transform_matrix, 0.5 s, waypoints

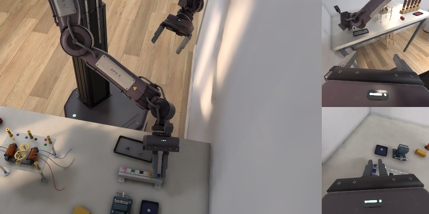R 680 -336 48, 58 -65 -50, -65 -74 21, 17. L 354 42 159, 14 -87 -47, -99 -9 -13, 110. Camera 879 -677 888, -35 51 -78, 73 67 11
right matrix: 0.498 -0.646 0.579 0.680 -0.202 -0.735 -0.647 -0.336 0.843 0.206 -0.497 0.048; gripper: 0.017
left matrix: -0.070 -0.987 0.142 0.354 -0.479 -0.091 -0.873 0.042 0.875 -0.129 -0.467 0.159; gripper: 0.110

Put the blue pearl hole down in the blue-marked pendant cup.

right matrix: 0.456 -0.648 0.610 0.640 -0.308 -0.758 -0.575 -0.293 0.835 0.074 -0.545 0.118
left matrix: -0.072 -0.987 0.143 0.353 -0.480 -0.091 -0.873 0.041 0.874 -0.131 -0.467 0.159
